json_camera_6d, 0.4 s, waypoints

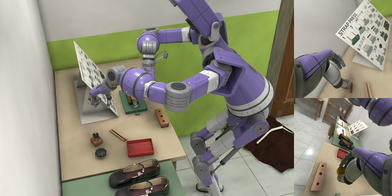R 19 -20 1705, 4 81 59, -12 59 -80, 23, tips 15 26 124, 24 64 125, 6 63 125, -10 42 56. L -207 32 1608, 3 81 59, 93 19 -31, 43, tips 15 -18 124, 23 -76 125, 6 -76 125, -10 -40 66. Base. Camera 1155, -3 -80 -59
{"right": {"position": [0.019, -0.020, 1.705], "rotation": [0.992, 0.041, -0.117, -0.119, 0.585, -0.802], "gripper": 0.023, "thumb": [0.015, 0.026, 0.124], "index": [0.024, 0.064, 0.125], "middle": [0.006, 0.063, 0.125], "ring": [-0.010, 0.042, 0.056]}, "left": {"position": [-0.207, 0.032, 1.608], "rotation": [0.361, -0.562, 0.744, 0.932, 0.189, -0.310], "gripper": 0.043, "thumb": [0.015, -0.018, 0.124], "index": [0.023, -0.076, 0.125], "middle": [0.006, -0.076, 0.125], "ring": [-0.010, -0.040, 0.066]}, "base": [0.000, 0.000, 0.000]}

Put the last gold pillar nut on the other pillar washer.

{"right": {"position": [-0.051, -0.118, 1.785], "rotation": [0.978, 0.095, -0.186, -0.206, 0.586, -0.784], "gripper": 0.008, "thumb": [0.017, 0.042, 0.119], "index": [0.023, 0.055, 0.123], "middle": [0.006, 0.055, 0.122], "ring": [-0.010, 0.042, 0.056]}, "left": {"position": [-0.207, 0.032, 1.608], "rotation": [0.361, -0.562, 0.744, 0.932, 0.188, -0.310], "gripper": 0.043, "thumb": [0.015, -0.017, 0.124], "index": [0.023, -0.076, 0.125], "middle": [0.006, -0.076, 0.125], "ring": [-0.010, -0.040, 0.066]}, "base": [0.000, 0.000, 0.000]}
